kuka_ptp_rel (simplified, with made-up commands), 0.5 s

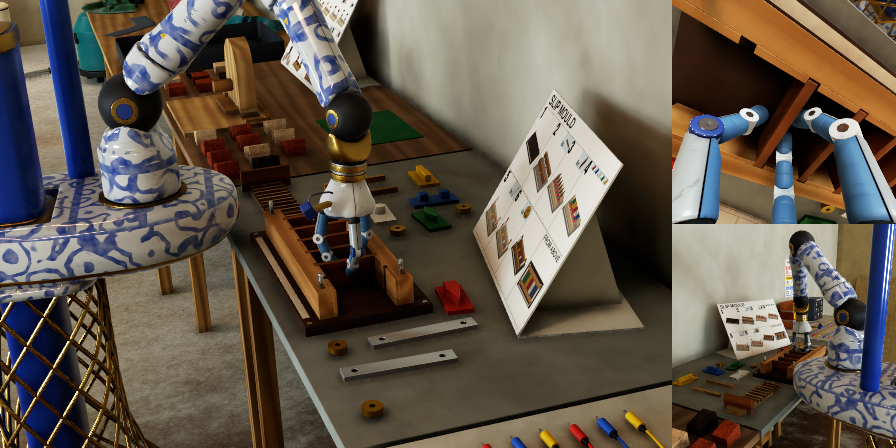R joints 10 40 -34 110 28 43 -158, 389 -260 915, -8 1 -100, -13 99 2, 22, tips 0 -27 147, 14 7 146, -13 7 147. Torso joints 594. Base. Camera 173 -1885 1638, 12 92 -37, 99 -15 -7

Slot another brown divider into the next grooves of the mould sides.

PTP_REL {A1 -3.46, A2 -4.51, A3 -2.75, A4 1.28, A5 -2.86, A6 3.06, A7 2.76}
GRIP(22.4)
